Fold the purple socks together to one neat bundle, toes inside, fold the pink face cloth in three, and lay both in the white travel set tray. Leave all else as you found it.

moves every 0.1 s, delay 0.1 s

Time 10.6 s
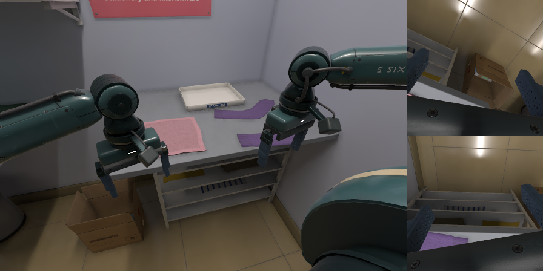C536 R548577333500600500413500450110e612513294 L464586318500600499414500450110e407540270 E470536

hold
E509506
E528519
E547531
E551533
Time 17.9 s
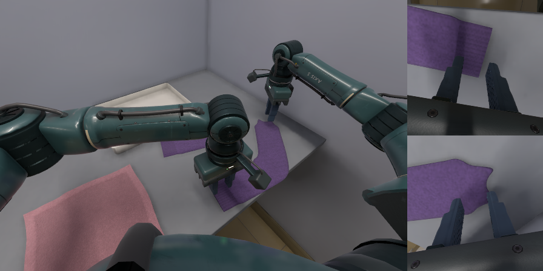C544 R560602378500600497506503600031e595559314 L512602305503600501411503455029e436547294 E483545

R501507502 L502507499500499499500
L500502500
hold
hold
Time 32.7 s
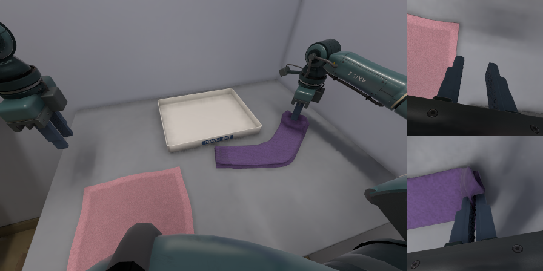C544 R577595368505600506560492579005e613549300 L422574320500600500475500597028e379534259 E483545

R477499471510512491500
R479508474509512491500
R481513477509512491500
R483516479508509492500
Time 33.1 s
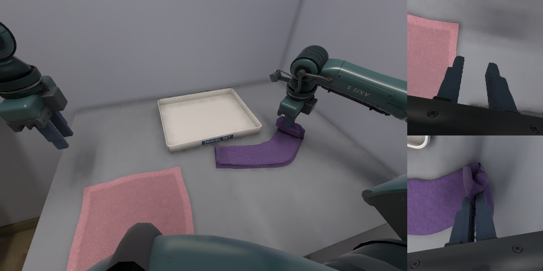C544 R568596356521596519571472565004e614551299 L422574320500600500475500597028e379534259 E483545

R485518482507505493500
R489516486505502494500
R492512491503500496500
R496507495501500498500
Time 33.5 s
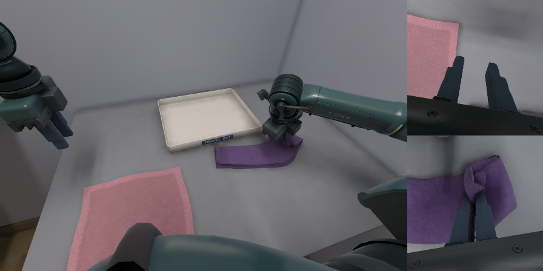C544 R562603349532591526571459557004e611555301 L422574320500600500475500597028e379534259 E483545

hold
hold
hold
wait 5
R499500499498500502540
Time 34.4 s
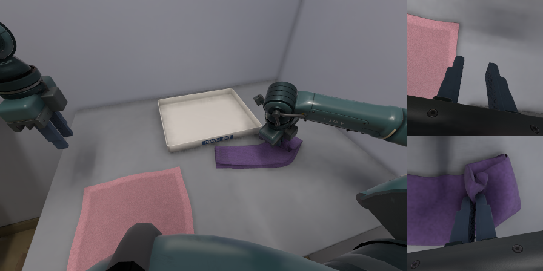C544 R561604348533591526571458557004e611555302 L422574320500600500475500597028e379534259 E483545

R497499498496500505500
R496498497496500506500
R496498497496500505500
R493498494495500506500
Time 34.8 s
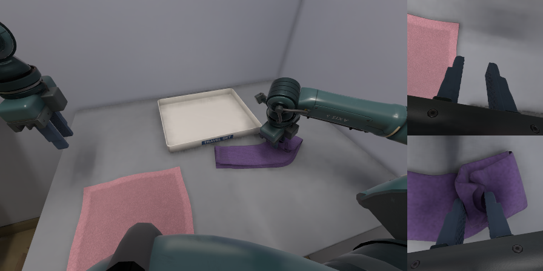C544 R560603347527594521574466559034e612554301 L422574320500600500475500597028e379534259 E483545

R489497491494500508500
R484494487493500509500
R479489484492501510500
R472484486493505509500
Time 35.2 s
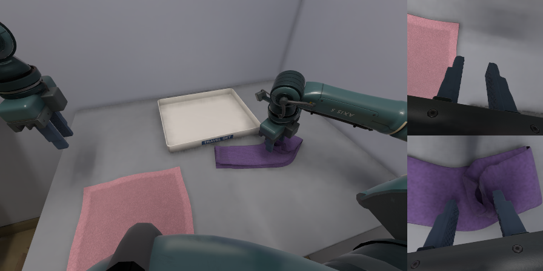C544 R553600342513599511577484561044e612554301 L422574320500600500475500597028e379534259 E483545

R465482489496511506500
R456489493498520503500e470504528
R450496496499527502500e461497533
R448500498499531501500e460491532
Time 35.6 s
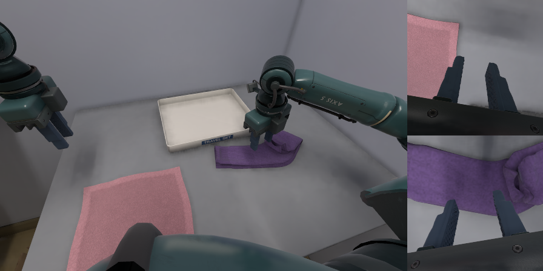C544 R537595338508600504590491543044e599555312 L422574320500600500475500597028e379534259 E483545

R451503498500531501500e460492527
R460507498500522500500e465500519
R471511499500513500500
R483513499500507501500
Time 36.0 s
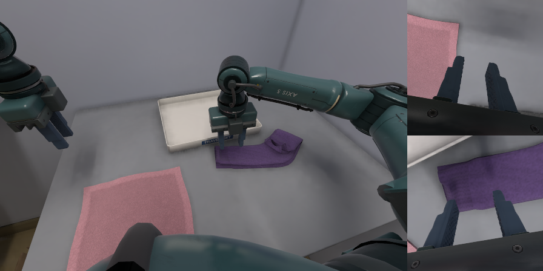C544 R518597337509600500599491506044e584554321 L422574320500600500475500597028e379534259 E483545

R491511499501504501500
R496506500
R499502500500500500500
hold
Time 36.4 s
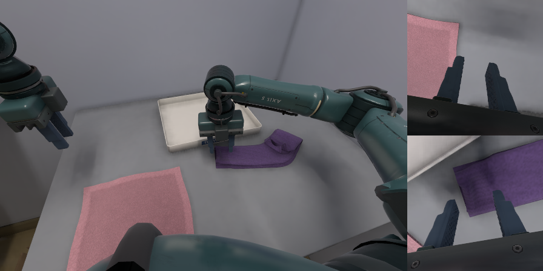C544 R514601337508600500600492501044e582556322 L422574320500600500475500597028e379534259 E483545

R500500500
R500501500
R501506501500501500500
R501512502
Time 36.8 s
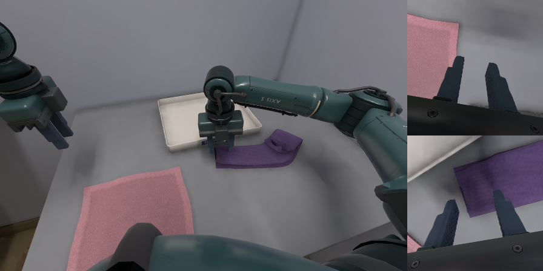C544 R514602338508600500600492500044e582556321 L422574320500600500475500597028e379534259 E483545

R501513502500501500500
R501511502
R501509501500501500500
R501507500
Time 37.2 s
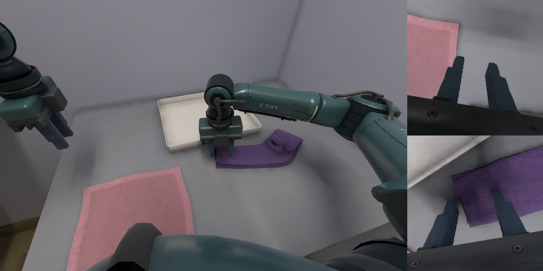C544 R515607338508600500600492499044e582558321 L422574320500600500475500597028e379534259 E483545

R500505500
R500504500
R500503500
R500503500
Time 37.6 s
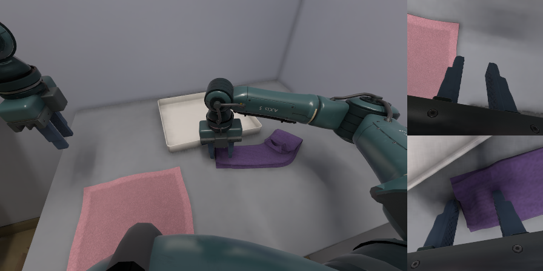C544 R514609338508600500600492499044e583559321 L422574320500600500475500597028e379534260 E483545

R501504500
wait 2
R502504500500500498460
R503504500500500496460
R505504500500500494460
